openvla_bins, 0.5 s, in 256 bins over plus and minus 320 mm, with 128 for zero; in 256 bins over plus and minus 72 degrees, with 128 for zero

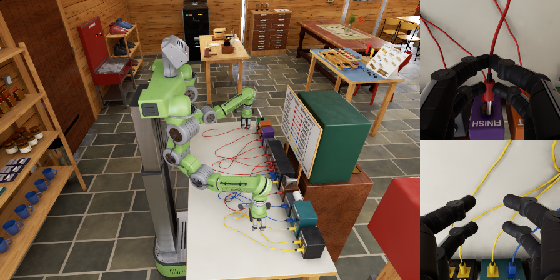R 219 395 1201, 3 82 57, -5 -57 82, 31, tips 18 -23 147, 18 23 146, -18 23 147, -18 -24 147. L 249 -97 1802, -2 81 58, 1 -58 81, 0, tips 19 4 146, 18 -5 148, -18 -11 145, -18 11 145. Base. Camera 1918, -3 -82 -57

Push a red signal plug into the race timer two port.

128 128 128 128 128 128 61 128 128 128 128 128 128 128 128 128 128 128 128 133 169 88 128 125 125 0 128 128 128 128 128 128 128 128 128 128 128 128 128 128 128
